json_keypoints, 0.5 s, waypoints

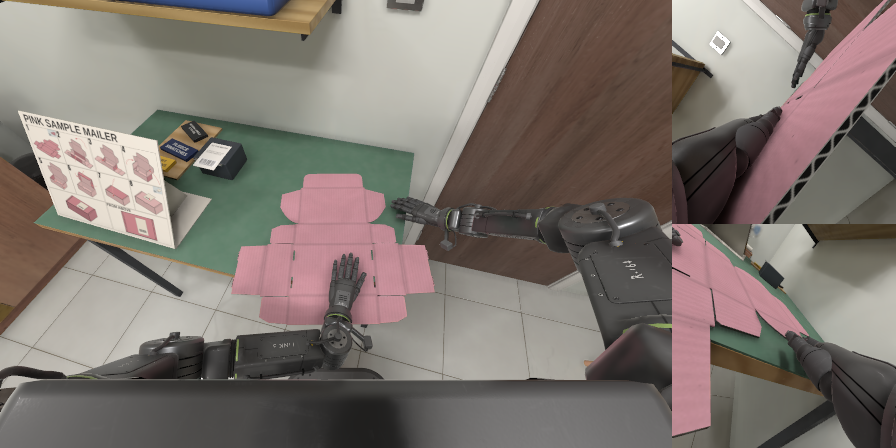R 572 -233 759, 17 22 -96, 66 69 28, 25, tips 47 87 63, 22 120 81, 3 128 86, -15 121 82, -34 104 70. L 381 -31 738, 52 -2 -86, -84 21 -51, 25, tips 47 -87 62, 23 -122 80, 4 -129 86, -15 -121 82, -34 -103 72. Base. Head 0 56. Camera 124 -1 1438, 55 0 -83, 0 -100 0
{"right": {"points": [552.0, -259.8, 874.1, 557.7, -248.4, 752.7, 587.3, -217.4, 765.2], "thumb": [46.9, 87.1, 62.8], "index": [22.5, 120.4, 81.2], "middle": [3.4, 128.3, 86.1], "ring": [-14.6, 121.2, 82.1], "little": [-33.6, 104.3, 70.5]}, "left": {"points": [318.7, -29.0, 840.6, 361.5, -26.5, 726.2, 399.5, -36.1, 749.3], "thumb": [46.7, -87.1, 62.2], "index": [22.6, -121.7, 80.2], "middle": [3.7, -128.7, 85.6], "ring": [-14.6, -121.4, 82.0], "little": [-33.7, -103.2, 71.9]}, "base": [0.0, 0.0, 0.000], "head": [0.001, 0.980]}

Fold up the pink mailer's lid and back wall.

{"right": {"points": [576.2, -228.8, 865.7, 585.6, -212.7, 745.1, 613.5, -181.4, 759.6], "thumb": [46.5, 86.6, 62.9], "middle": [4.2, 128.4, 85.7], "ring": [-14.6, 121.4, 82.0], "little": [-33.5, 105.0, 70.2]}, "left": {"points": [306.6, -28.7, 825.4, 374.1, -26.2, 723.6, 405.9, -35.9, 754.6], "thumb": [46.7, -87.3, 62.2], "index": [22.7, -122.9, 79.3], "middle": [3.7, -128.8, 85.5], "ring": [-14.6, -121.5, 81.9]}, "base": [0.0, 0.2, 0.000]}
